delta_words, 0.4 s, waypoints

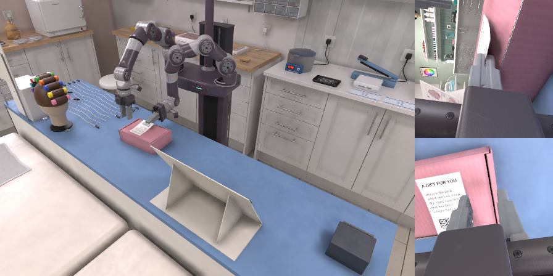R -412 723 1247, -4 100 -7, -85 0 53, 35. L -307 778 1276, -52 17 -84, 9 98 15, 0. Base. Camera 860, 1 57 82, 100 -2 0

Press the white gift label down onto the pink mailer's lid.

R right 38 down 30 near 46 L right 3 near 4 ccw 1 close 1 B500500500
